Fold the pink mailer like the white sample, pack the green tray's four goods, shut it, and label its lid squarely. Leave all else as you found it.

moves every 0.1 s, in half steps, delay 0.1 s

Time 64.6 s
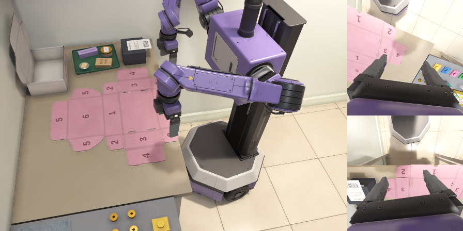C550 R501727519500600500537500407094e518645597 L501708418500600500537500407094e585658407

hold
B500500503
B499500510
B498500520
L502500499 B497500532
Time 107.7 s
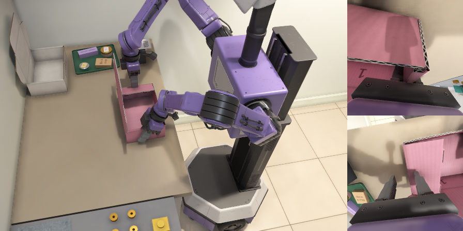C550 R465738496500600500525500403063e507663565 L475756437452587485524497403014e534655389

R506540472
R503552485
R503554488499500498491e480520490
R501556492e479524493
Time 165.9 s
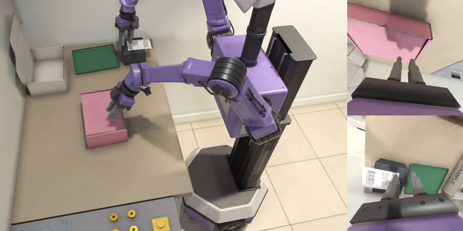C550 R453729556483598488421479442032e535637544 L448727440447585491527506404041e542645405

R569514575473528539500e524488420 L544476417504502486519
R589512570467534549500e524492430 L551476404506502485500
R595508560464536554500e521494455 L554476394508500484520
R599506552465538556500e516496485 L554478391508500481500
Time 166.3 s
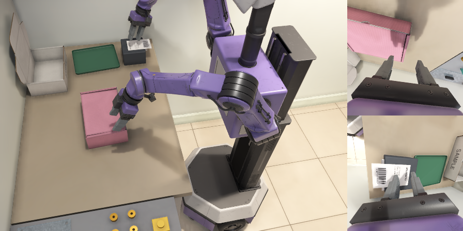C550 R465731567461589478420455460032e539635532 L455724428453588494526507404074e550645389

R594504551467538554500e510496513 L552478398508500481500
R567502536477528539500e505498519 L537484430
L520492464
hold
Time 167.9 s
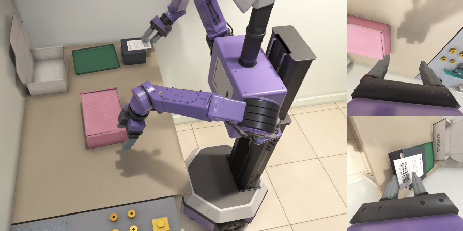C550 R474740573432569474432428486019e525640531 L463720412462592498527509404080e557647377

R500488500e494504482 L500500500
R501496502e497504490
hold
hold
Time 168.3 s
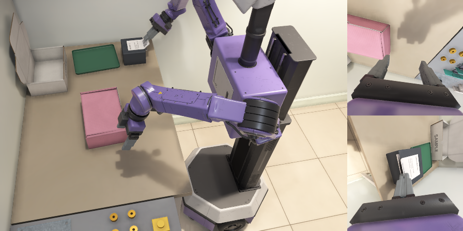C550 R473738573432569474432428486000e524641529 L463720412462592498527509404080e557648377

hold
hold
R497472500
R492440499
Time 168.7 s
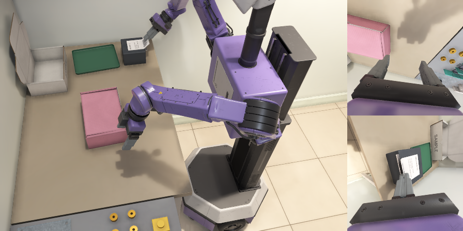C550 R473737573432569474432428486000e525641528 L463720412462592498527509404080e557648377

R488404497e549486449
R487388493500496500500e555486447
R476394463497484502500e553490451
R464414429495470504500e547492466
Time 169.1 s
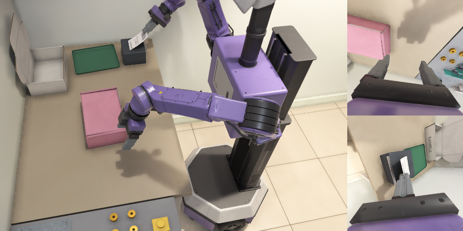C550 R472722572433569473432428485000e534638519 L463720412462592498527509404080e557647377

R452450390491456505500e529496482
R446482364491444505500e510498497
R444502351489438506500e492500509
R443510347488436507500e480502516
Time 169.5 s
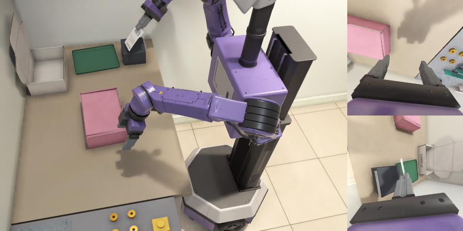C550 R464714554441566454439426472000e537638517 L463720412462592498527509404080e557648377

R443512347488436507500e468506520
R444512345488434507500e458510521
R445512347488434507500e446516519
R447512348488434507500e438522518
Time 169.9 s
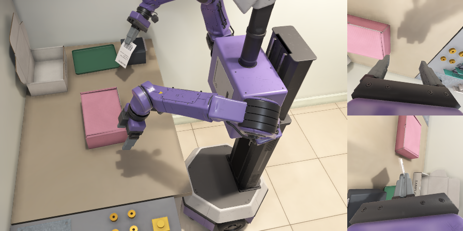C550 R454715528460561432455422456000e530639519 L463720412462592498527509404080e557648377

R448512350486436508500e430530514
R448510350486436508500e423538512
R449510352486436508500e418548509
R448512353488436507500e413562505
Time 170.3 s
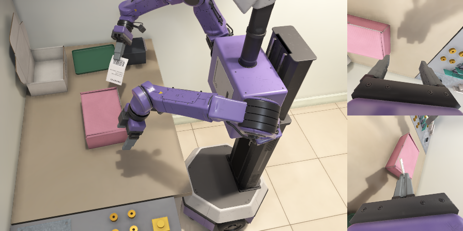C550 R445717503487555418476418449000e518645521 L463720412462592498527509404080e557647377

R449512354488436507500e407576502
R449512357488438507500e404592497
R450510366488440507500e404606494
R452510375488444507500e405628493
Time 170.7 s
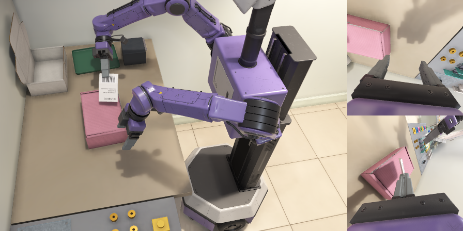C550 R437719478517550415499414449000e502660521 L463720412462592498527509404080e557648377

R463508404489458506500
R478506446
hold
hold
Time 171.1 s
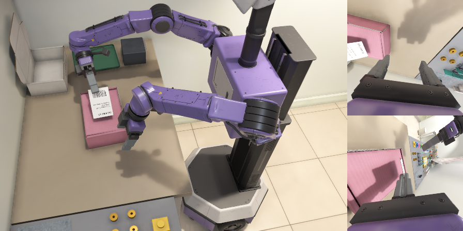C550 R431721463536547419512412454000e493674520 L463721411462592498527509404080e557648377

R500498500498500501500
hold
hold
R500504500
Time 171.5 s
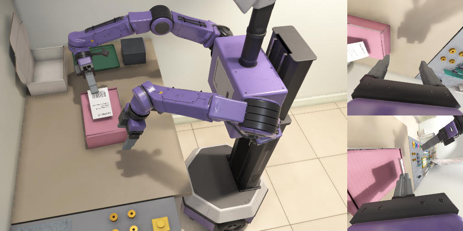C550 R431720463535547419513412455000e493675520 L463720412462592498527509404080e557648377

R501520502
R500538503
R497554510
R494558515
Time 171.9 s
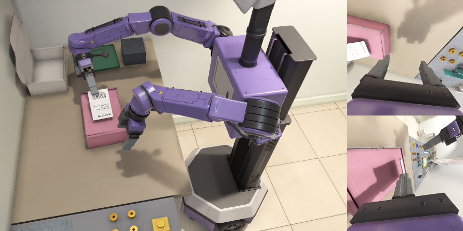C550 R431724463535547419513412455000e492677520 L464720412462592498527509404080e557648377

R495556519
R495552519
R496546518
R497536512
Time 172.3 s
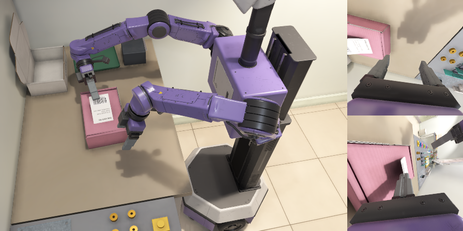C550 R430734466535546419513412455000e490681521 L463720412462592498527509404080e557648377

hold
R500506503500500500513
R500496500
R500492500
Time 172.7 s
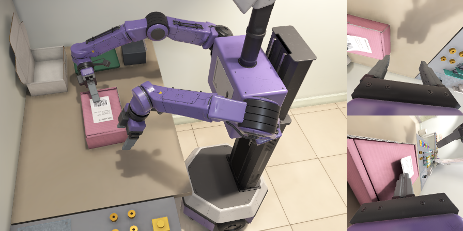C550 R430737468535546419513412455013e489683521 L463720411462592498527509404080e557648377

R498492507503500500500
R496490518507500502500
R493484543516504508500e516464498
R496476557526510513500e529438485
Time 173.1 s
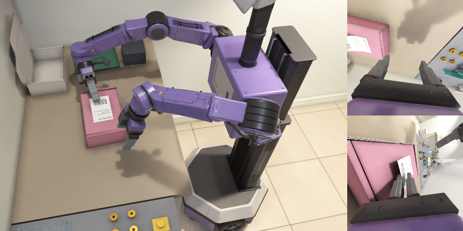C550 R430736470535550420514413452013e490681522 L463720411462592498527509404080e557648377

R508478527535512518500e550420450
R522488483539512520487
R524510456530510519500
R518532458518508514500e536472452
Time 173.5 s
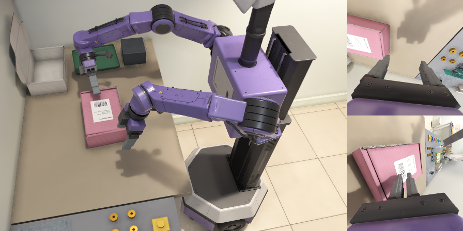C550 R431733472524566429518425437000e499668512 L463720412462592497527509404080e557648377

R509544473508506507500e509494485
R504544486e495502507
R501532494e492506509
hold
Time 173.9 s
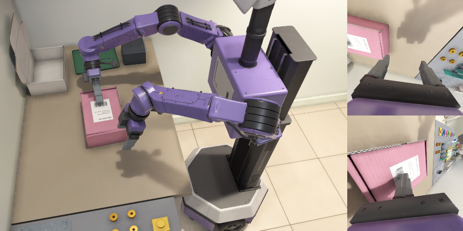C550 R433740468519570432519429432000e500667511 L463720412462592498527509404080e557648377

R502496496
R503482490
R512480463
R519486440e513490487
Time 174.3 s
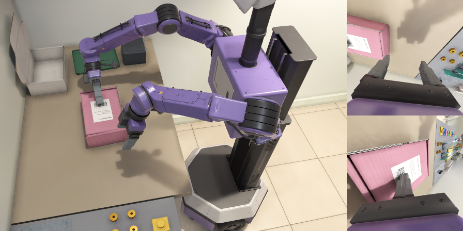C550 R433739467519571432519429432000e500666510 L463721412462592498527509404080e557648377

R520506441e506500488
R512522463e496506501
R503526488e491508507
Re491504512
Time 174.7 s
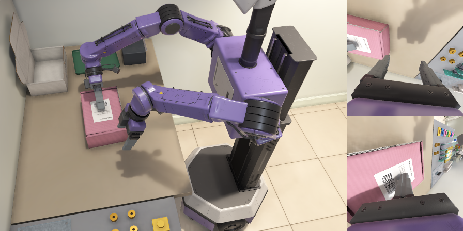C550 R436740458519571432519429432000e501667510 L463720411462592498527509404080e557648377

R500494500
R501482494
R508478468
R517486441
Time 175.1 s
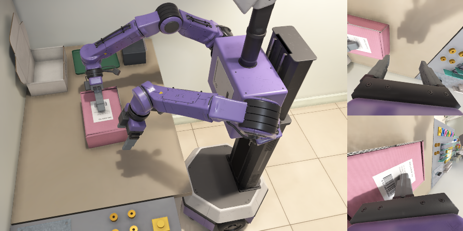C550 R436739457519571432519429432000e501666510 L463721411462592498527509404080e557648377

R518508442e503504485
R510526461
R502528486
hold
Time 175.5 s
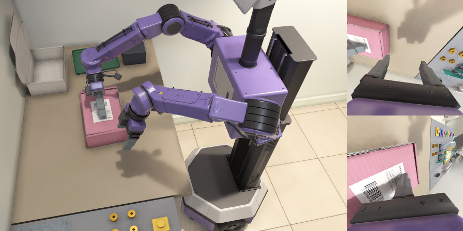C550 R438740449519571432519429432000e501667508 L463720411462592498527509404080e557648377

hold
hold
hold
R501472504
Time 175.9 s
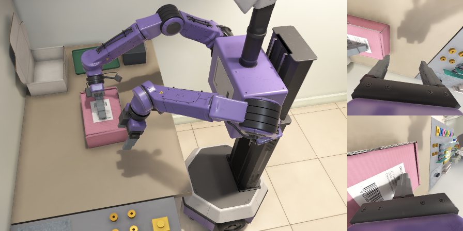C550 R438740449518570431519429432000e501667508 L464720412461592498527509404080e557648377

R501436512
R499414541503500500500
R501420573504500502510
R501438598506500501507e521456542
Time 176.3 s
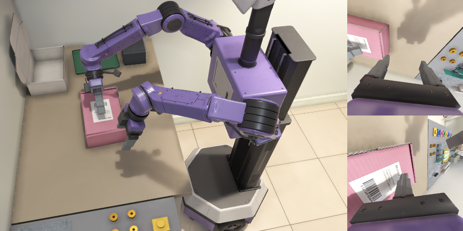C550 R438730452518571432519430432000e504661512 L463720411462592498527509404080e557648377

R500450610506498501538e519462544
R500458612e516468546
R500460612504498499540
R501462614503500500540
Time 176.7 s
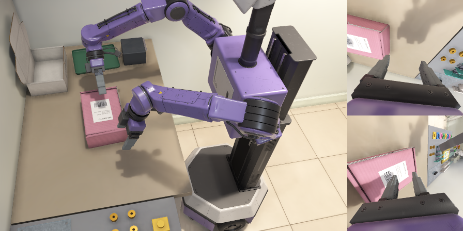C550 R438722470518573434520432430054e507654520 L463720411462592498527509404080e557648377

R500464610503500500500
R501476578503500500500
R499488541
hold
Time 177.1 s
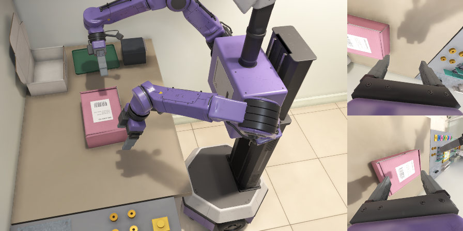C550 R438716487518574435520433429080e509652528 L463720412462592498527509404080e557648377

hold
hold
hold
hold
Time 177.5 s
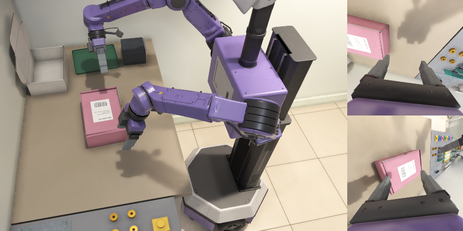C550 R438716488518574436520433428080e508652528 L463720412462592498527509404080e557648377

hold
hold
hold
hold
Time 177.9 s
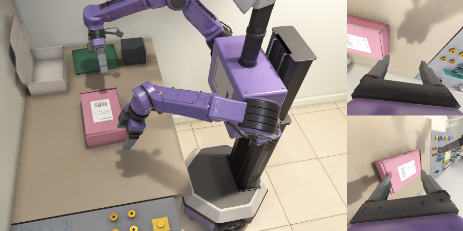C550 R438716488518574436520433428080e508652528 L463720411462592498527509404080e557648377

hold
hold
hold
hold
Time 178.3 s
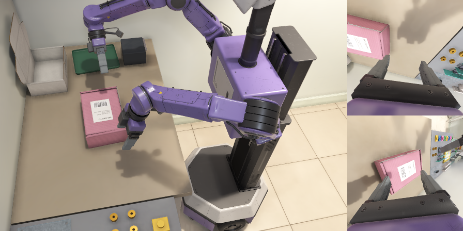C550 R438716488518574436520433428080e508652528 L463720412462592498527509404080e557648377

done
